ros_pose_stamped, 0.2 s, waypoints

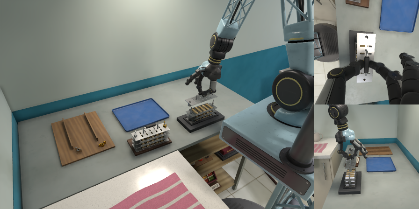R 501 -31 1010, 16 9 -98, 98 -10 15, 8, tips 0 -17 175, 30 99 175, 0 14 177, -30 94 176. Base. Camera -162 745 1590, 67 -49 -56, -58 -82 1
pose: {position: {x: 0.5012, y: -0.0312, z: 1.0101}, orientation: {x: 0.736, y: 0.671, z: 0.089, w: 0.021}}
gripper: {position: 0.0083}
thumb: {thumb_x: 0.0000, thumb_y: -0.0172, thumb_z: 0.1750}
index: {index_x: 0.0303, index_y: 0.0995, index_z: 0.1747}
middle: {middle_x: 0.0000, middle_y: 0.0144, middle_z: 0.1767}
ring: {ring_x: -0.0303, ring_y: 0.0940, ring_z: 0.1760}
base: {forward: 0.0000, left: 0.0000, turn_left: 0.000}

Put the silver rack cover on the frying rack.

pose: {position: {x: 0.4965, y: -0.0389, z: 1.0073}, orientation: {x: 0.736, y: 0.671, z: 0.087, w: 0.021}}
gripper: {position: 0.0000}
thumb: {thumb_x: 0.0000, thumb_y: -0.0049, thumb_z: 0.1702}
index: {index_x: 0.0303, index_y: 0.0991, index_z: 0.1749}
middle: {middle_x: 0.0000, middle_y: -0.0040, middle_z: 0.1685}
ring: {ring_x: -0.0303, ring_y: 0.0949, ring_z: 0.1758}
